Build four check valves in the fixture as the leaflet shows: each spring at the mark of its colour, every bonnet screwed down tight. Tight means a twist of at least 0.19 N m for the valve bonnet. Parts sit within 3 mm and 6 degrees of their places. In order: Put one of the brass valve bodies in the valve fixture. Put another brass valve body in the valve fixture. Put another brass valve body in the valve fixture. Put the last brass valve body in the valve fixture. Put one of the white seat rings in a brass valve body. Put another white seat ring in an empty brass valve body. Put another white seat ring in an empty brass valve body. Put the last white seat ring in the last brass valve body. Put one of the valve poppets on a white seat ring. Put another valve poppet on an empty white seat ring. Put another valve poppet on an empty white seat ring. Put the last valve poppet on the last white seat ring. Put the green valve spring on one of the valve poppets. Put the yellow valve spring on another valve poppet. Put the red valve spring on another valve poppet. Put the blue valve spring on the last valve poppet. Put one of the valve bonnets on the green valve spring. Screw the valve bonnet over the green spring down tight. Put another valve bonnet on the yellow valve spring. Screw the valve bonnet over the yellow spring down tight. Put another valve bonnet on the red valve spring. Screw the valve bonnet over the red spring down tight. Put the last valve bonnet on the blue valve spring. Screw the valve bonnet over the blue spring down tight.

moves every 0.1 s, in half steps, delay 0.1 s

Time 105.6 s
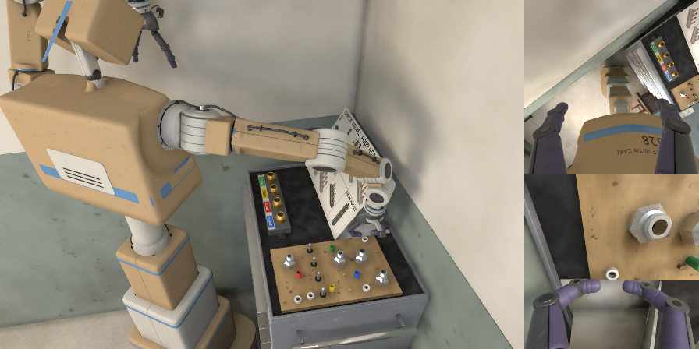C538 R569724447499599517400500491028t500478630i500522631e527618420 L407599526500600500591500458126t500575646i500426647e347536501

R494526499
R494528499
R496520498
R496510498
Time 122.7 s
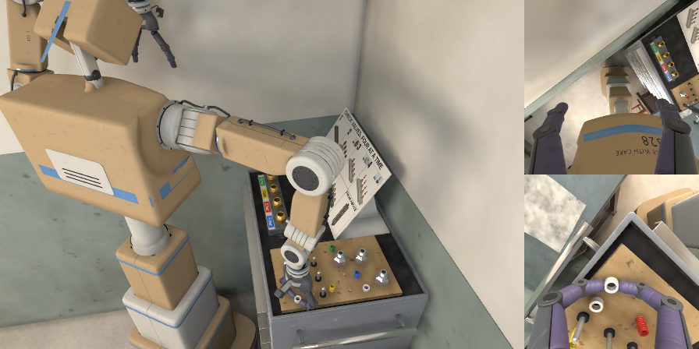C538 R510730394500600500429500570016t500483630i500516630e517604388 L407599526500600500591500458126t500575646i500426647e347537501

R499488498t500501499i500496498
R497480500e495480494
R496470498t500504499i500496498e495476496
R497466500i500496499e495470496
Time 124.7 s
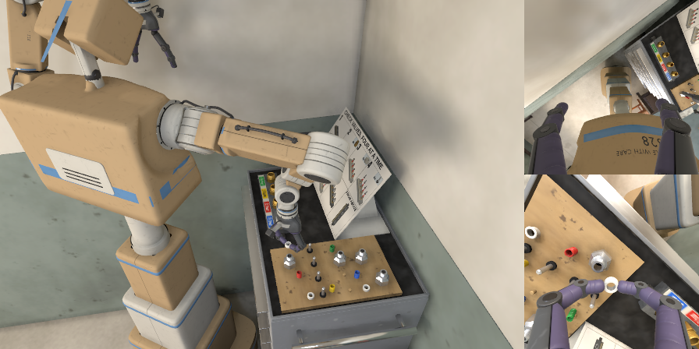C538 R505715435500600500429500570015t500483630i500515630e521606396 L407599526500600500591500458126t500575646i500426647e347536501

R486494605
R486494605
R485496604
R485496604e505534604
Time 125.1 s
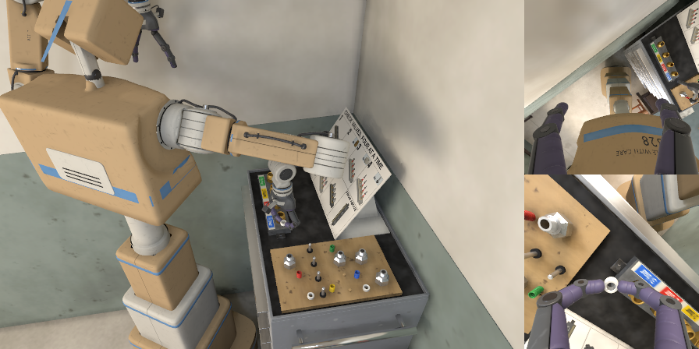C538 R503715457500600500429500570015t500483630i500515630e526618414 L407599527500600500591500458126t500575646i500426647e347536501

R484496606e499526606
R486498605500500500500e492516606
R483500605e487502607
R485500604e482492603
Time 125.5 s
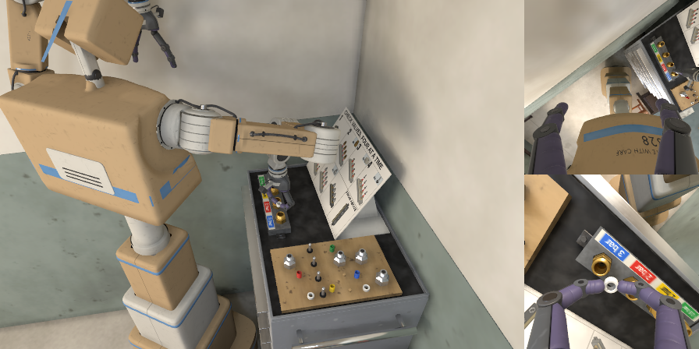C538 R500715479499600500429500571015t500483630i500515630e526624436 L407599527500600500591500458126t500575646i500426647e347536501

R486500605e474496599
R487500597
R489502583
R491506564
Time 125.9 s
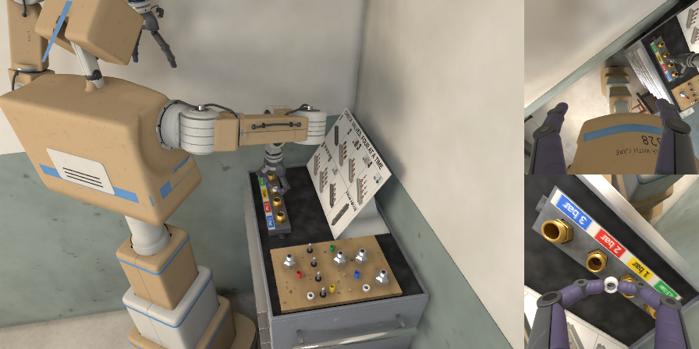C538 R497716500499600499429500570015t500483630i500515630e521623456 L407599527500600500591500458126t500575646i500426647e347537501

R492508543
R494510522
R496508505
R496504498502500499500
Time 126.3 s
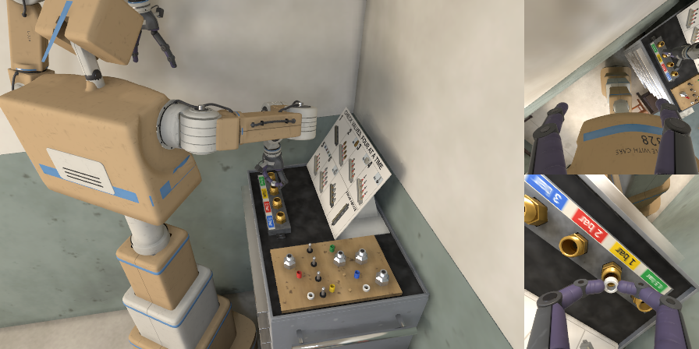C538 R497718508499600499429500570015t500483630i500515630e516625465 L407599527500600500591500458126t500575646i500426647e347537500

R496500498
hold
hold
hold
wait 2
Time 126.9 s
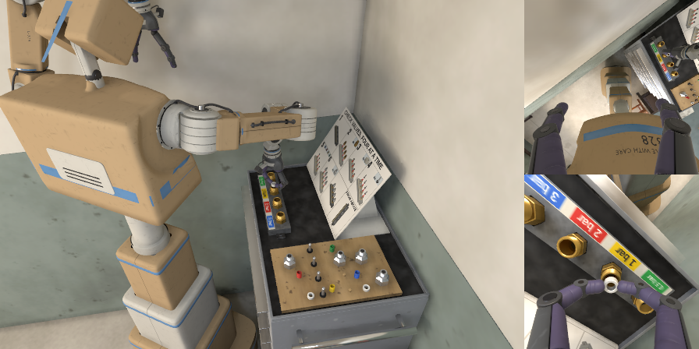C538 R496719508500600500429500570015t500483630i500515630e516626465 L407599526500600500591500458126t500575646i500426647e347537501

R496496498
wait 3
R498498497
R498500497
R498504497
R497506500
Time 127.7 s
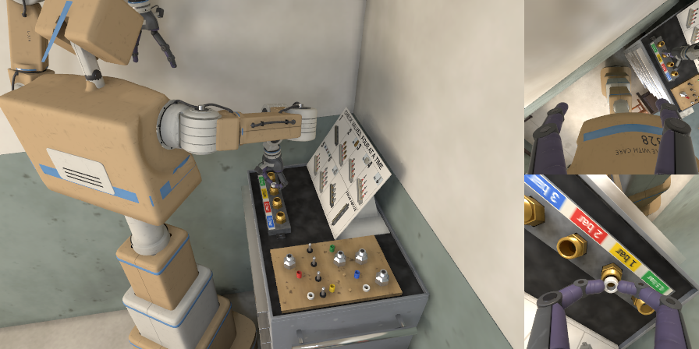C538 R496719508500600500429500570015t500483630i500515630e516626464 L407599526500600500591500458126t500575646i500426647e347537501

R497504500
Rt500502500i500496498
Rt500501500i500499500
Rt500499500i500501500
Rt500496500i500503500
Rt500494500i500505500
R496500498t500495501
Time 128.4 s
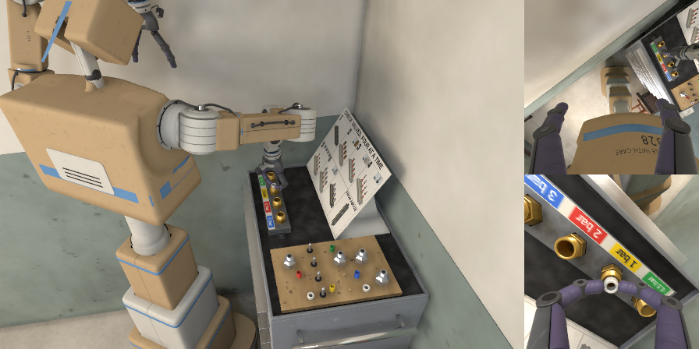C538 R496720508500600500429500570017t500482629i500516630e515627465 L407599526500600500591500458126t500575646i500426647e347537501

Ri500505501
Rt500500501
Rt500501500i500505502
Ri500502501
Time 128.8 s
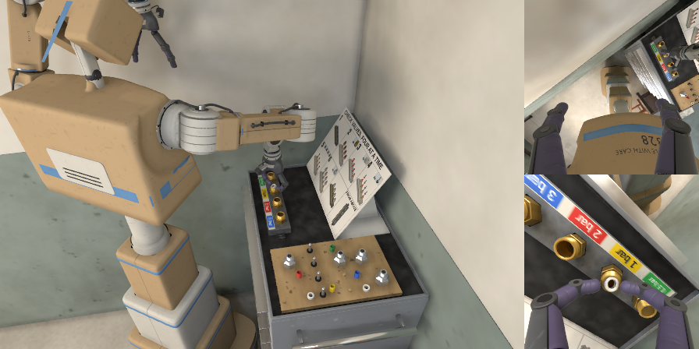C538 R496721508500600500429500570026t500477630i500520630e515627465 L407599526500600500591500458126t500575646i500426647e347537501

hold
hold
R499488498
R499480498
R497476500
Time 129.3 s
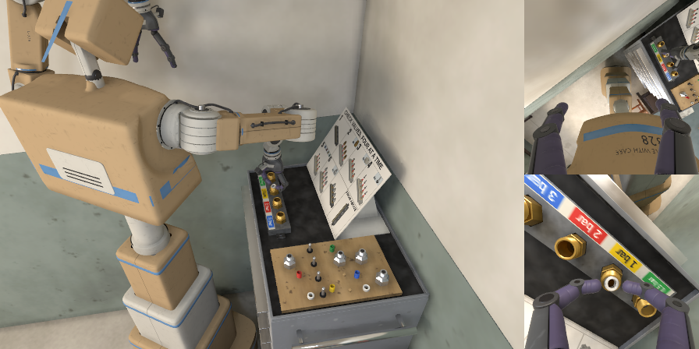C538 R496720508500600500429500570027t500478630i500522631e515627465 L407599526500600500591500458126t500575646i500426647e347537501

R496480498
R496486498
hold
hold
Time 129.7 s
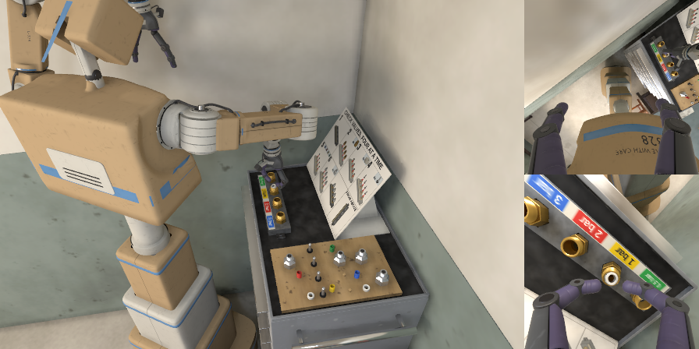C538 R496717508500600500429500570027t500478630i500522631e516625464 L407599526500600500591500458126t500575646i500426647e347537501

Rt500505500i500495500
hold
Ri500495500
Rt500503500i500495500
Ri500495500
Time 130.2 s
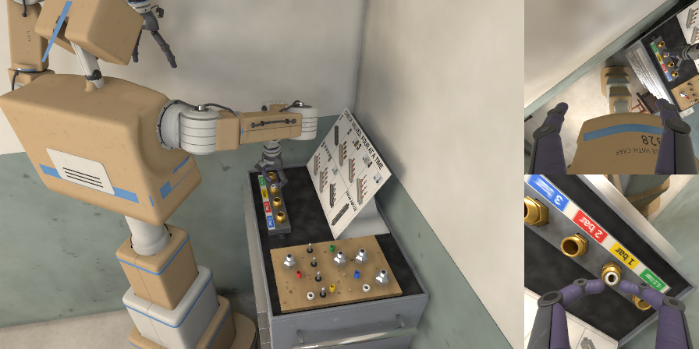C538 R496717508500600500429500570018t500483630i500518631e516625464 L407599526500600500591500458126t500575646i500426647e347537501

Rt500502500i500495500
Rt500503500i500495500
Rt500503500i500495500
Rt500504500i500495500
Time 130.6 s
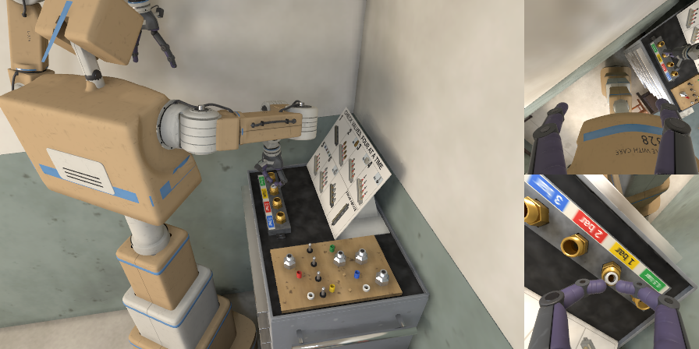C538 R496717508500600500429500570011t500485630i500512631e516625464 L407599526500600500591500458126t500575646i500426647e347537501

Rt500504500i500495500
Rt500504500i500495500
Rt500504500i500496500
R499498498t500504500
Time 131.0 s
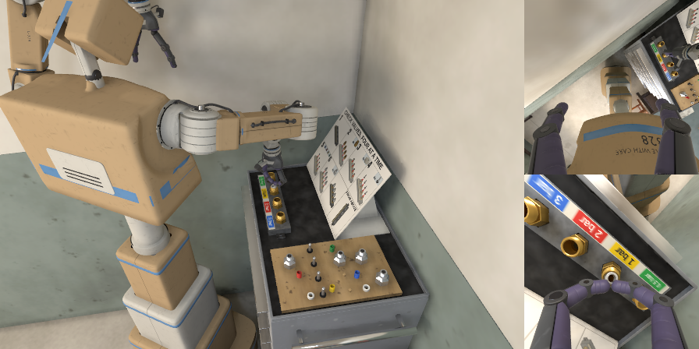C538 R496717508500600500429500570000t500490630i500507631e516625464 L407599526500600500591500458126t500575646i500426647e347537501

R502500499t500504500
R506504498t500501499i500496498
R503506498t500503498i500493496
R500506497t500503497
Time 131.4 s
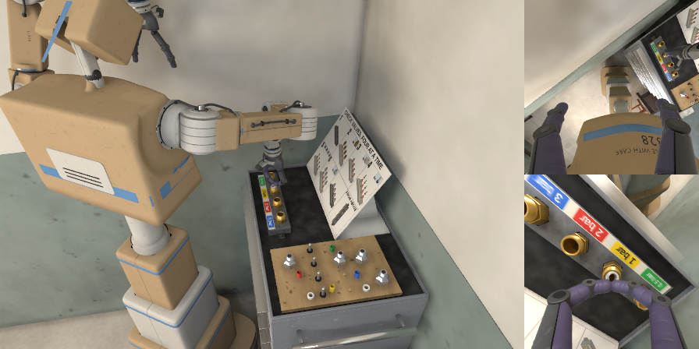C538 R497717508500600500429500571000t500493631i500506632e516625464 L407599526500600500591500458126t500575646i500426647e347537501

R496506498
R496506498
hold
R497498500t500503498
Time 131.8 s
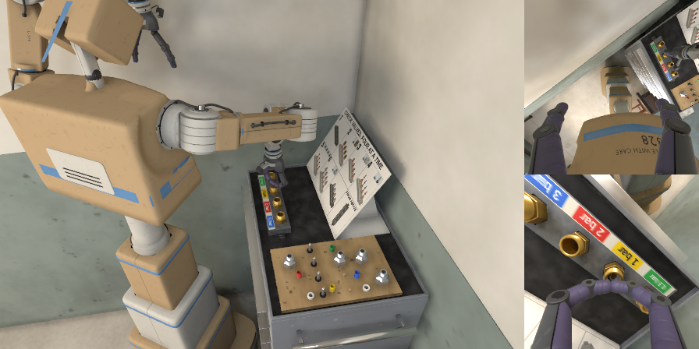C538 R497719508500600500429500570000t500492630i500505631e516626464 L407599526500600500591500458126t500575646i500426647e347537501

R497492500t500499499i500500498
R497486500t500491500i500510499
R497486500t500486501i500516500
Rt500487501i500516501
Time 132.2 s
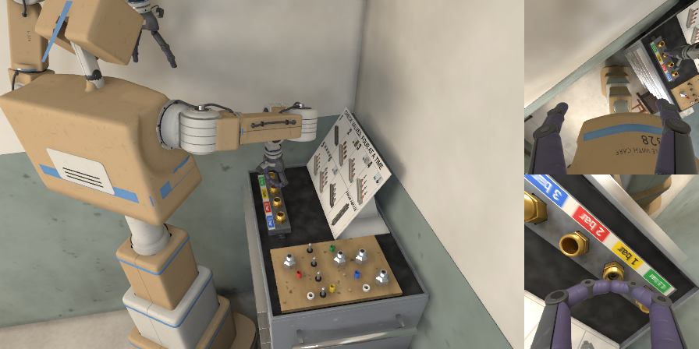C538 R498718508500600500429500570000t500490629i500506630e516626464 L407599526500600500591500458126t500575646i500426647e347537501

hold
Ri500505500
hold
hold
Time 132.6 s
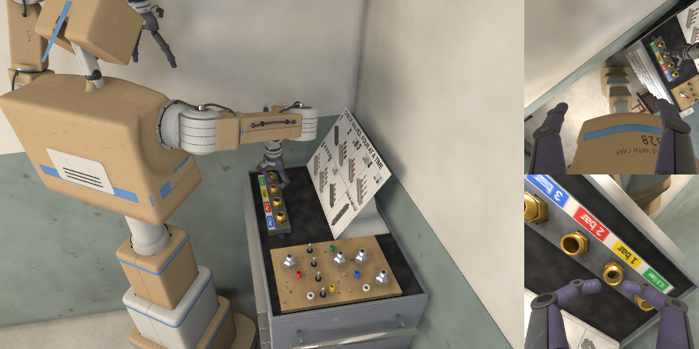C538 R498718508500600500429500570028t500477630i500522631e516625464 L407599526500600500591500458126t500575646i500426647e347537501

R499484486t500501500
R503472470e517474482
R507474440500502500500e531468455
R513484413e534478435
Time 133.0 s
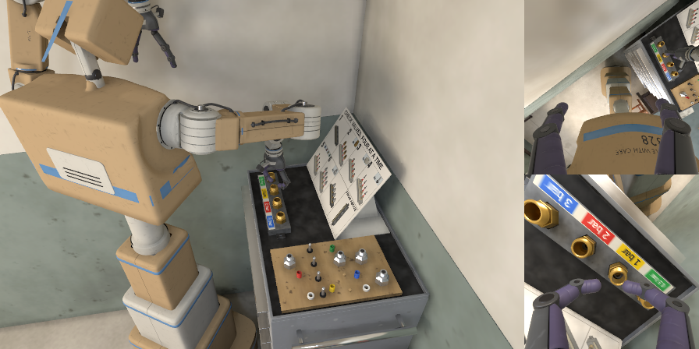C538 R498715504500600500429500571027t500478630i500522631e518623462 L407599527500600500591500458126t500575646i500426647e347537501

R515490396500502500500
R517492395500502500500
R516494391
R516494394498502501500
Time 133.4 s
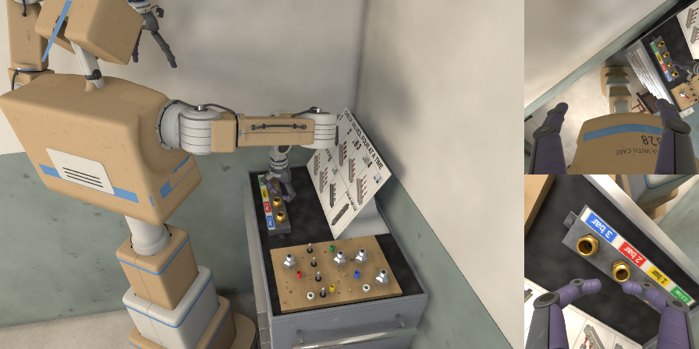C538 R502713484500600501430499572027t500478630i500522631e525620445 L407599526500600500591500458126t500575646i500426647e347536501

R516496394498504501500
R517498392
R517498392
R516498394499502498500
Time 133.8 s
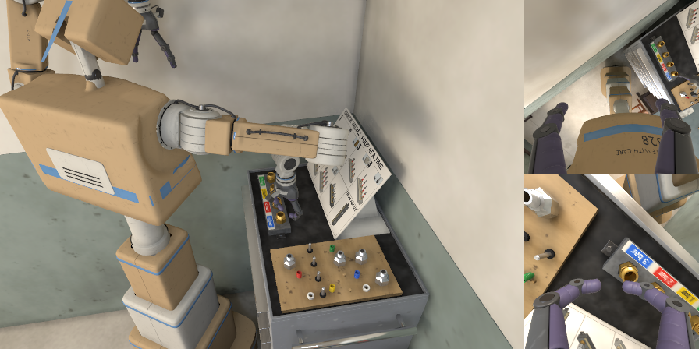C538 R506713462500600501432499573027t500478630i500522631e528616423 L407599526500600500591500458126t500575646i500426647e347536501

R517500392499504498500
R517500395
R518502394500502500500
R517502392500502500500
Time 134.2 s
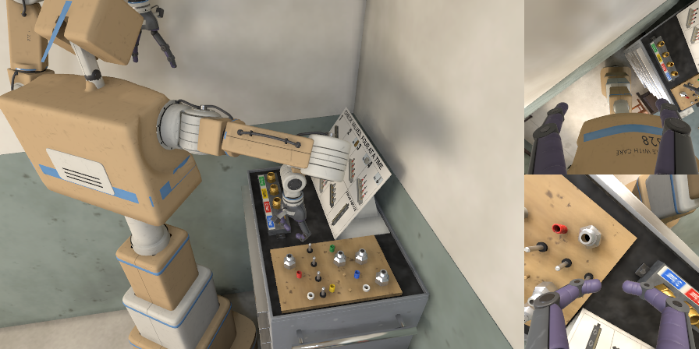C538 R511714440500600500433500574027t500478630i500522631e524610402 L407599526500600500591500458126t500575646i500426647e347536501

R517504392500502500500
R517506395500502500500e457462435
R517508395500502500500
R515512396500504500500
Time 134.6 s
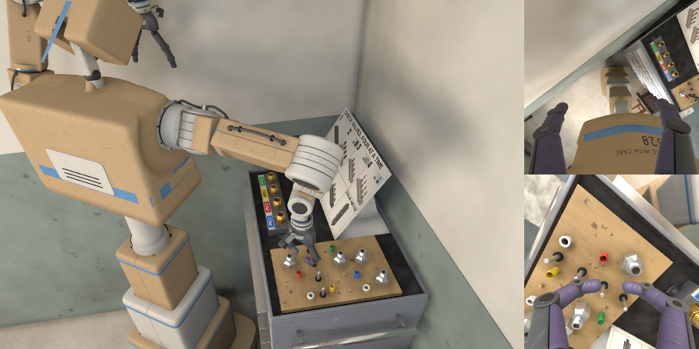C538 R515716418500600500434500575027t500478630i500522631e515601387 L407599526500600500591500458126t500575646i500426647e347537501

R514518402
R512524416
R509528438
R503526463
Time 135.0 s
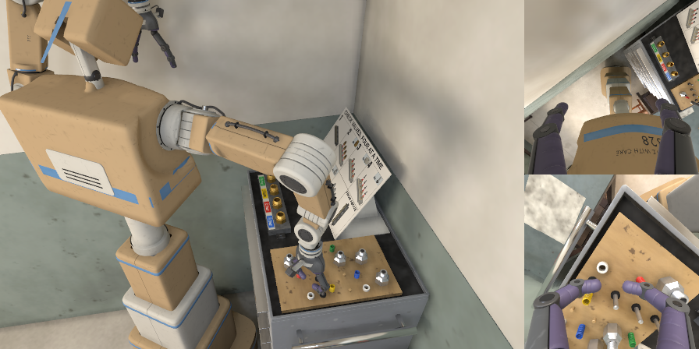C538 R518720401500600500435500576027t500478630i500522631e510597381 L407599526500600500591500458126t500575646i500426647e347537501

R500516483
hold
hold
hold
hold
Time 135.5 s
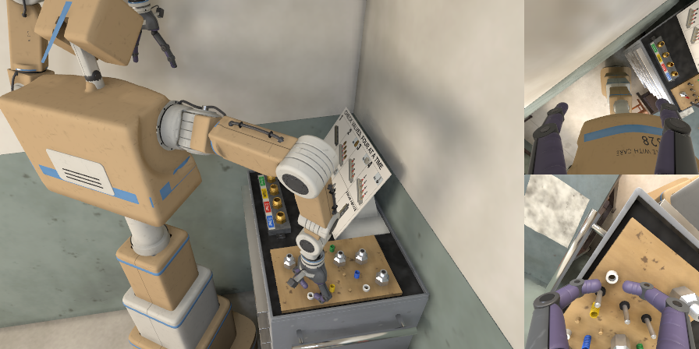C538 R519724396500600500435500576027t500478630i500522631e512599382 L407599527500600500591500458126t500575646i500426647e347537501

hold
R498498501
hold
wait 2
R497512500
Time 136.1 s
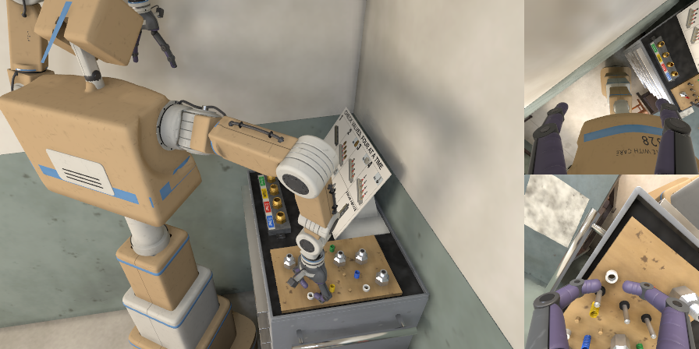C538 R519724396500600500435500576027t500478630i500522631e512599382 L407599526500600500591500458126t500575646i500426647e347537501

R497526500
R498528501e524522529
R497520500e521516529
R496512498e516510521
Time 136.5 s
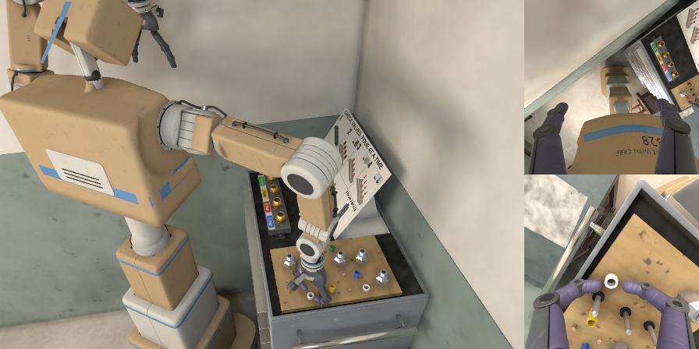C538 R519728396500600500435500576027t500478630i500522631e515603386 L407599526500600500591500458126t500575646i500426647e347537501

R497506500e508506514
R497500500502500499500e505504506
Re502502503
Ri500500501
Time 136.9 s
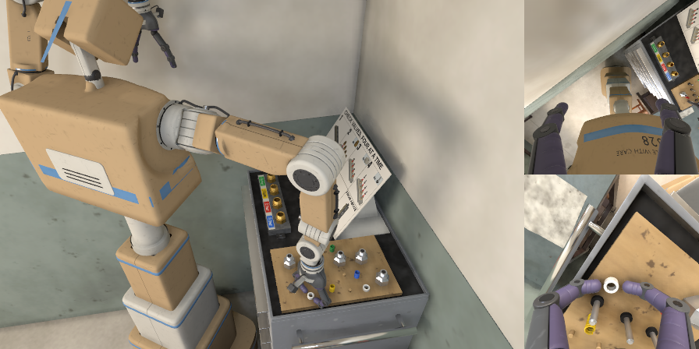C538 R519730396500600500435500576027t500478630i500522630e517604388 L407599526500600500591500458126t500575646i500426647e347537501

Rt500505500i500495500
Rt500499500i500499500
Rt500502499i500496499
Rt500502499i500496498
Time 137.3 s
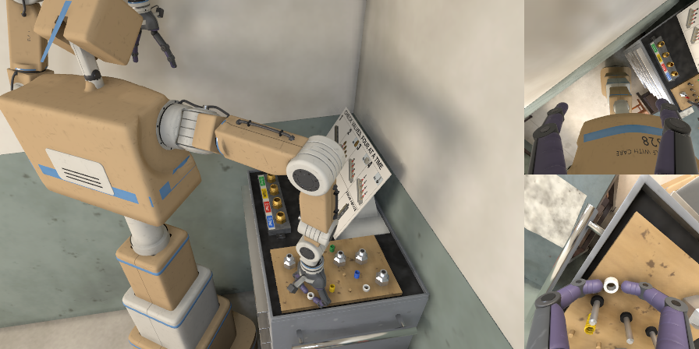C538 R519730396500600500435500576023t500480629i500519630e517604388 L407599526500600500591500458126t500575646i500426647e347536501

Ri500496499
hold
Rt500502500i500497500
R497496500
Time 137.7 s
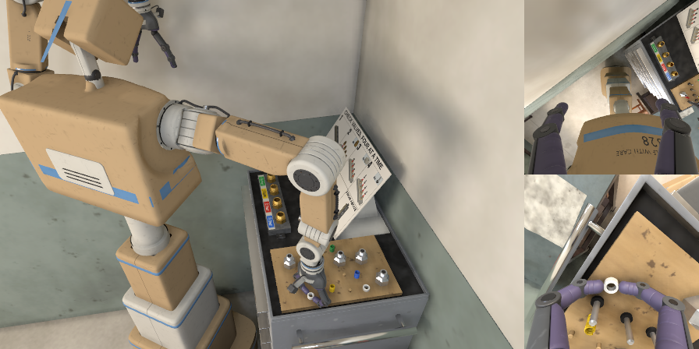C538 R519730396500600500435500576018t500482629i500516629e517604389 L407599526500600500591500458126t500575646i500426647e347536501

R497494500t500502500
R497486500t500503500i500497499e498490501
R496478498i500496499e496484495
R496470498t500503499e491478492
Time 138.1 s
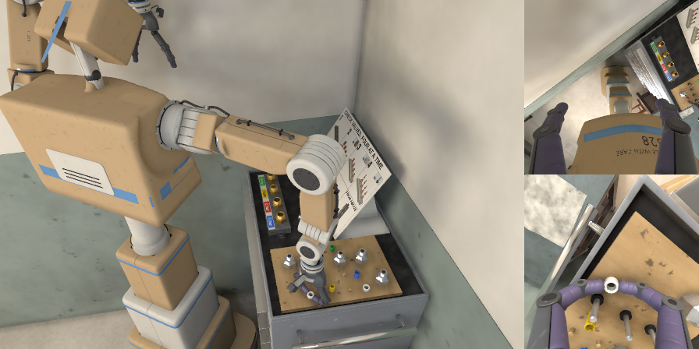C538 R519729396500600500435500576017t500483629i500516629e517603388 L407599526500600500591500458126t500575646i500426647e347537501

R497468500e488476487 Le503502498
R498478497t500503499
R500488500i500495498
hold
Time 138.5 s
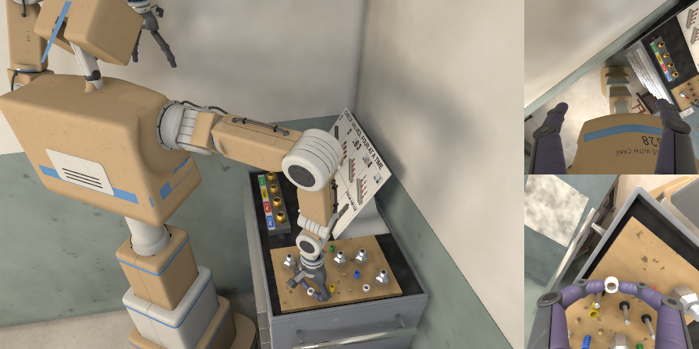C538 R519724396500600500435500576016t500483630i500516630e514598386 L407599526500600500591500458126t500575646i500426647e347537501

hold
R494482512
R490466530
R483464558
